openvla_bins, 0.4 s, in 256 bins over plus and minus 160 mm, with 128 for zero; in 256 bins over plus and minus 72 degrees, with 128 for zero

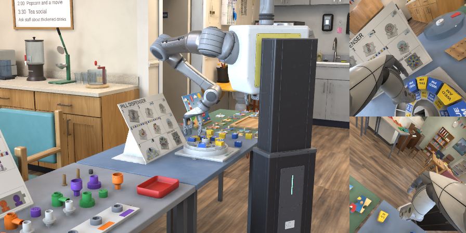R 438 -71 2397, 0 98 19, 92 8 -39, 35, tips 13 15 134, 16 86 135, 7 47 80, -11 43 71. L 89 84 2182, -1 98 19, 90 9 -42, 34, tips 13 -16 134, 16 -85 136, 7 -46 76, -11 -44 67. Base. Camera 600, 0 -98 -20

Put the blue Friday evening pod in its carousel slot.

128 128 128 128 128 128 87 128 128 128 128 128 128 128 128 128 128 128 128 163 125 140 129 72 117 88 128 128 128 128 128 128 128 128 129 128 128 129 128 128 128
